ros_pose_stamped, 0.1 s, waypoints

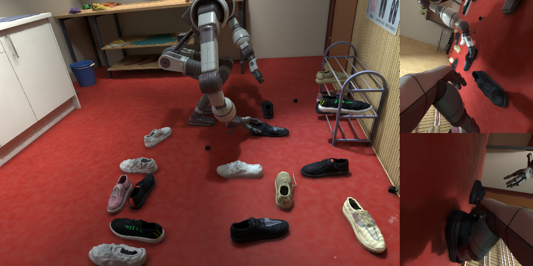R 474 -245 46, 88 -5 -46, 6 100 0, 63, tips 19 15 153, 29 99 155, 6 97 154. L 471 242 247, 58 1 -81, -1 100 1, 108, tips 21 6 153, 30 -122 155, 6 -122 155. Base. Camera 531 -2039 1109, -24 83 -51, 97 21 -11
right_pose: {position: {x: 0.4739, y: -0.2448, z: 0.0457}, orientation: {x: 0.026, y: 0.855, z: -0.015, w: 0.518}}
right_gripper: {position: 0.0629}
right_thumb: {thumb_x: 0.0189, thumb_y: 0.0147, thumb_z: 0.1530}
right_index: {index_x: 0.0290, index_y: 0.0990, index_z: 0.1546}
right_middle: {middle_x: 0.0059, middle_y: 0.0971, middle_z: 0.1541}
left_pose: {position: {x: 0.4709, y: 0.2422, z: 0.2473}, orientation: {x: -0.002, y: 0.952, z: 0.005, w: 0.305}}
left_gripper: {position: 0.1078}
left_thumb: {thumb_x: 0.0211, thumb_y: 0.0064, thumb_z: 0.1534}
left_index: {index_x: 0.0299, index_y: -0.1219, index_z: 0.1548}
left_middle: {middle_x: 0.0059, middle_y: -0.1216, middle_z: 0.1549}
base: {forward: 0.0000, left: 0.0000, turn_left: 0.000}

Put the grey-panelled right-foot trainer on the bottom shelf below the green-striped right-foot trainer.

right_pose: {position: {x: 0.4729, y: -0.2440, z: 0.0493}, orientation: {x: 0.028, y: 0.857, z: -0.017, w: 0.515}}
right_gripper: {position: 0.0487}
right_thumb: {thumb_x: 0.0238, thumb_y: 0.0427, thumb_z: 0.1491}
right_index: {index_x: 0.0290, index_y: 0.0817, index_z: 0.1526}
right_middle: {middle_x: 0.0065, middle_y: 0.0883, middle_z: 0.1523}
left_pose: {position: {x: 0.4713, y: 0.2421, z: 0.2473}, orientation: {x: -0.003, y: 0.952, z: 0.005, w: 0.307}}
left_gripper: {position: 0.1072}
left_thumb: {thumb_x: 0.0212, thumb_y: 0.0056, thumb_z: 0.1534}
left_index: {index_x: 0.0298, index_y: -0.1217, index_z: 0.1548}
left_middle: {middle_x: 0.0059, middle_y: -0.1217, middle_z: 0.1549}
base: {forward: 0.0000, left: 0.0004, turn_left: 0.000}
